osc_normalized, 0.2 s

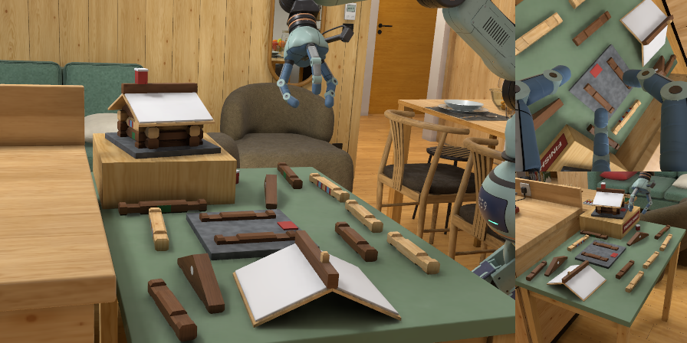R 578 240 256, -7 58 -81, 86 45 25, 63, tips 0 -46 147, 31 18 147, -31 18 147. Base. Camera 851 1511 426, -13 -96 -25, -99 12 6

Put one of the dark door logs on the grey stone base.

[0.126, 0.078, -0.001, -0.020, -0.038, 0.053, 0.28, 0.000, 0.045, 0.000, 0.001, 0.004, 0.000, -0.001, 0.004, 0.000, 0.000, 0.000, 0.000]
